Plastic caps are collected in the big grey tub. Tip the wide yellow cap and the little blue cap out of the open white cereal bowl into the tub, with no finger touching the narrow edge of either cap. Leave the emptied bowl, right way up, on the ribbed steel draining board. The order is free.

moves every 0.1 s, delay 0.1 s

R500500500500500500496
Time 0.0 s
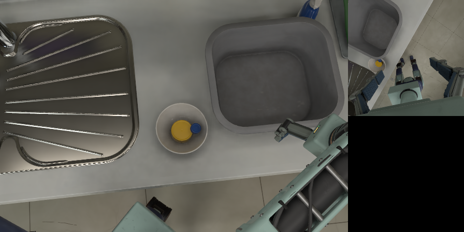C577 R571703271500600500577500437138e503632215

R498503506
R494508517500499500489
R489513527500498500500
R485516533499497499489
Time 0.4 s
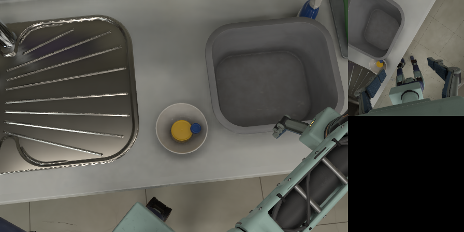C577 R570705276500600500578500437126e504632216

R481517536
R476520539500497498486
R472521540500496498500
R469521538500497498485
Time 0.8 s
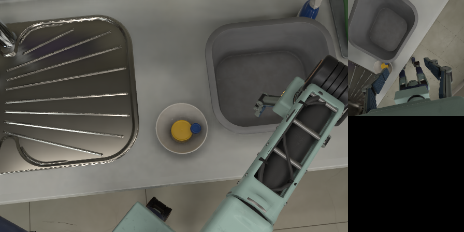C577 R561713292502600499581497441108e507632222

R466522536499497498500
R464522532499497497484
R461522529499497497500
R459522526499496497482
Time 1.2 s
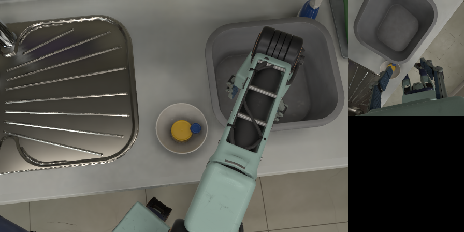C577 R546723307507600497583493444087e508633229

R458522523499496497500
R456523519499497497481
R454523515499497496500
R453524512499497496480
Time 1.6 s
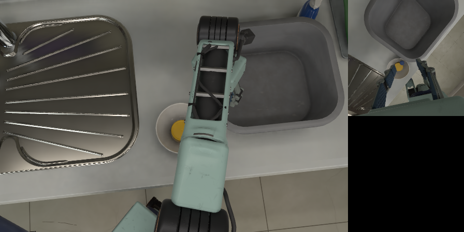C577 R527733316512599494585487449063e507635237

R453525508498497496500
R454526505498496496478
R455528502498496496500
R457529498497497496500
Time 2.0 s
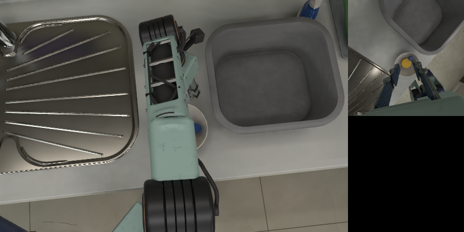C577 R507744320519598492586479454037e503638245

R461531495497497496500
R466533493497497496500
R475532492498498496500
R482532491498498496500
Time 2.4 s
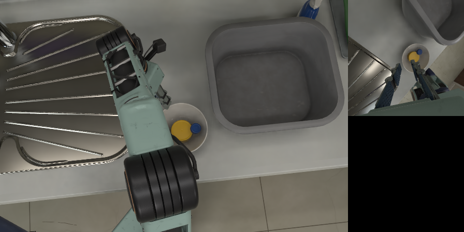C577 R491758318526596488586471459034e497642255

R489529492498498497500
R494525494499498498500
R498516496499499499500
R499507497
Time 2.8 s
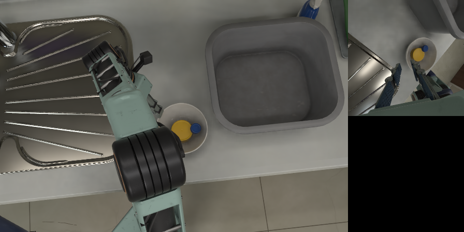C577 R486769315531594487586466462034e493647262

R500501499
hold
R500500500
R503506499
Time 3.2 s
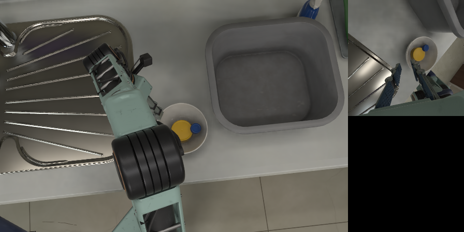C577 R486770314531594486586466462034e492647263

R507516496
R510524495
R509526496
R508523497
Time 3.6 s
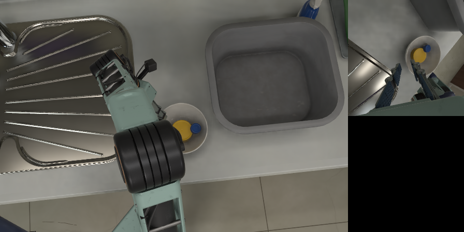C577 R490778312531594486586466462034e493649265

R506518497501500500500
R504511498
R501505499
hold
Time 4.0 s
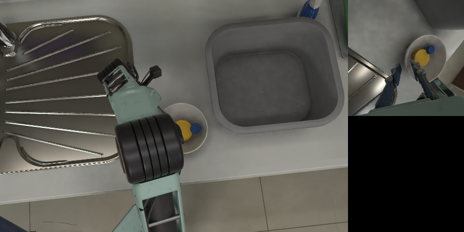C577 R492785312531594487586466462034e492651269

R500500500500500500466
hold
hold
hold
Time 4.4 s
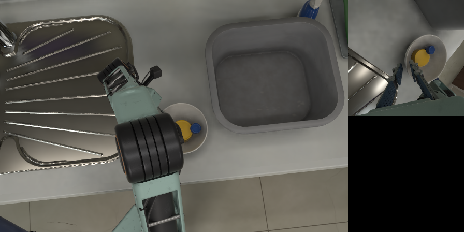C577 R492785312531594487586466462019e492652269

hold
hold
hold
hold
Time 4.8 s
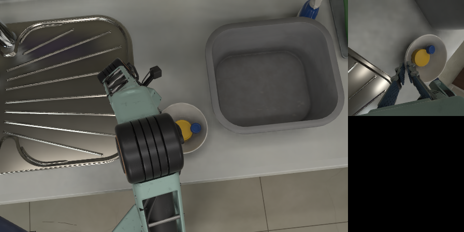C577 R492785312531594487586466462009e492651269

R495490499
R491480497499499500500
R488470496499498499500
R487464495500497499500
R488457496500496499500
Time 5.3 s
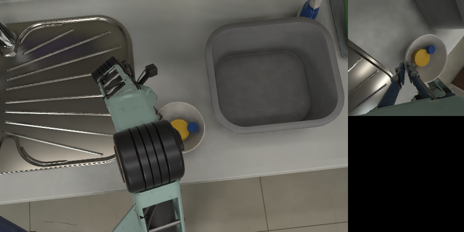C577 R489777311531594487587466463009e492648264

R491454495499495499500
R495455496499496499500
R499457497499496499500
R502462498499496500500
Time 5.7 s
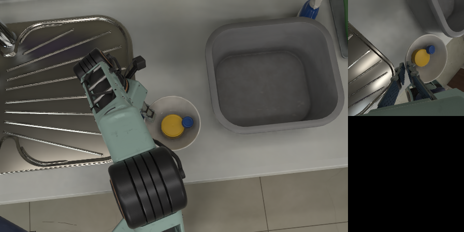C577 R484759309532594489589466469009e493641252

R505466499500496499500
R507472500500496499500
R506477500499497499500
R504486500499498499500
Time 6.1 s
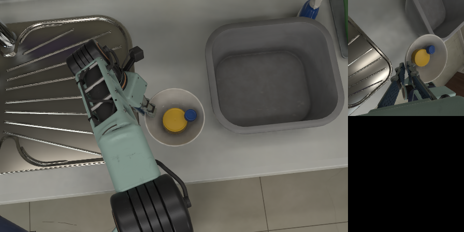C577 R486744308532594491591467474009e495637243

hold
hold
hold
R510496506502500502500
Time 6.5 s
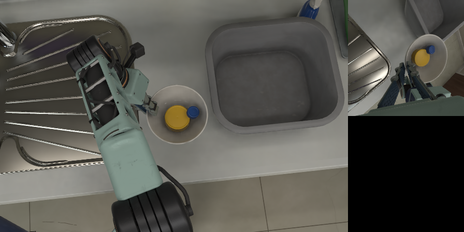C577 R487741308532594491591466476009e495636241

R520493513504500506500
R530489518506499510500
R535488521507499512500
R538486523508499514500
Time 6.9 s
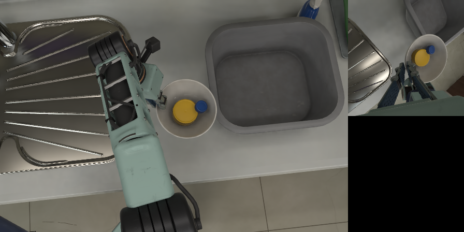C577 R495738313523597497594477475009e498635237

R540486524509499514500
R541486523510499514500
R541487521509498515500
R540488520509498515500
